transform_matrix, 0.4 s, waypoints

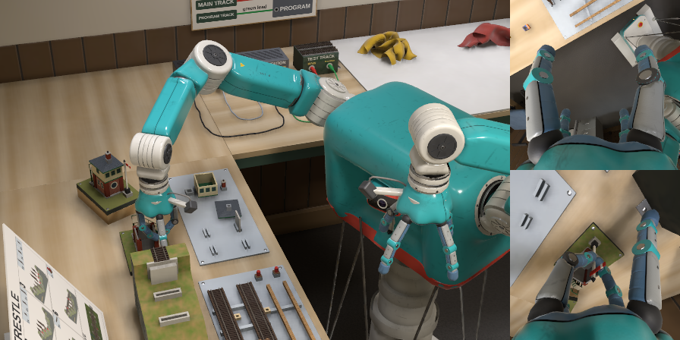R 567 -231 878, -1 0 -100, 94 -35 -1, 0, tips 0 -7 122, 81 0 120, 0 5 123, -75 0 122. L 412 325 1132, 0 0 -100, 0 -100 0, 126, tips 0 73 123, 73 0 123, 0 -73 123, -73 0 123. Base. Camera 1197 927 1919, -51 -66 -56, -80 60 1
right matrix: 0.345 0.938 -0.015 0.567 0.939 -0.345 -0.003 -0.231 -0.008 -0.013 -1.000 0.878; gripper: 0.000; thumb: 0.000 -0.007 0.122; index: 0.081 0.000 0.120; middle: 0.000 0.005 0.123; ring: -0.075 0.000 0.122
left matrix: 1.000 0.001 -0.001 0.412 0.001 -1.000 -0.003 0.325 -0.001 0.003 -1.000 1.132; gripper: 0.126; thumb: 0.000 0.073 0.123; index: 0.073 0.000 0.123; middle: 0.000 -0.073 0.123; ring: -0.073 0.000 0.123
base: 0.000 0.000 0.000

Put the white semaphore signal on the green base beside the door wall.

right matrix: 0.345 0.938 -0.015 0.568 0.939 -0.345 -0.003 -0.230 -0.008 -0.013 -1.000 0.880; thumb: 0.000 -0.008 0.122; index: 0.082 0.000 0.120; middle: 0.000 0.006 0.123; ring: -0.075 0.000 0.121
left matrix: 1.000 0.002 -0.001 0.412 0.002 -1.000 -0.003 0.325 -0.001 0.003 -1.000 1.132
